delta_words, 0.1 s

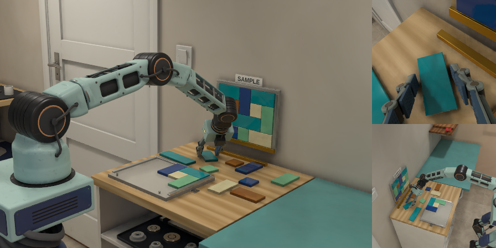R 94 614 1752, -16 74 65, 97 0 24, 58. Base. Camera 640, 0 28 96, 100 -2 0

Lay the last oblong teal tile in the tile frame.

R right 0 close 40 B500500500
